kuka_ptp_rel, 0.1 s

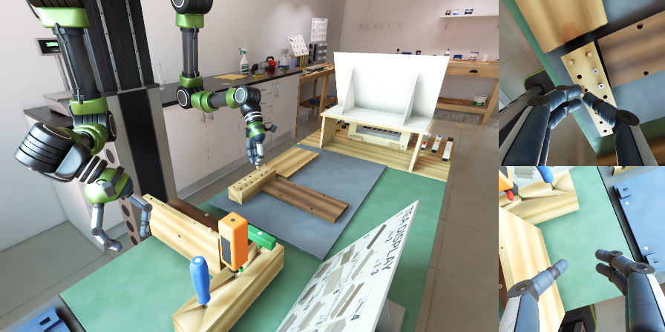R joints 36 -7 115 50 -99 71, 465 -360 144, 44 -6 -90, -23 -97 -5, 39, tips 0 -29 145, 12 28 146, -12 28 146. L joints -5 -17 121 17 -68 154, 413 164 102, 0 1 -100, 87 -49 0, 1, tips 0 10 145, 12 -9 147, -12 -7 145. Torso joints 727. Base. Camera 932 -538 534, -55 70 -46, 79 61 -1

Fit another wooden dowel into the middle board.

R: GRIP(39.6)
L: PTP_REL {A1 -3.67, A2 0.85, A3 1.03, A4 -1.17, A5 -1.56, A6 1.90}
L: GRIP(0.3)
